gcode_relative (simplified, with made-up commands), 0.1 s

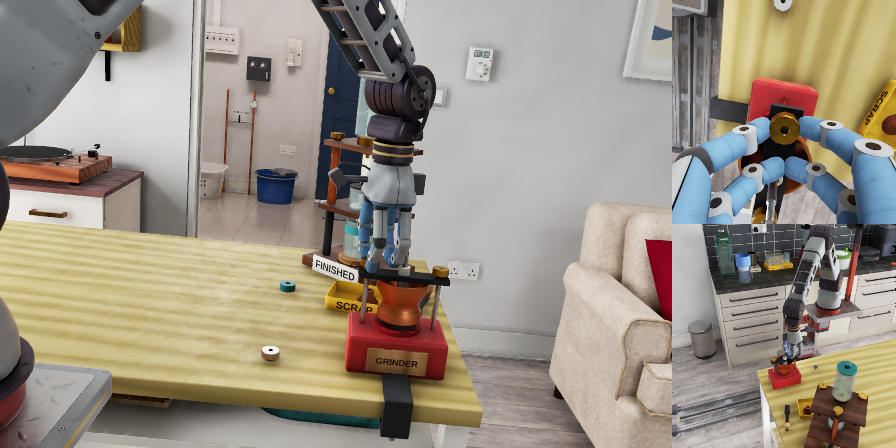R 646 -412 167, 0 -1 -100, 97 23 0, 19, tips 18 -16 146, 18 18 146, -18 6 142, -18 -6 142. Base. Camera -230 -342 454, 96 0 -26, 3 -100 10

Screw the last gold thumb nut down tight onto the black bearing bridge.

G91 G1 X-1.0 Y-0.2 Z0.0 A0.0 B0.0 C-3.0 S3.8
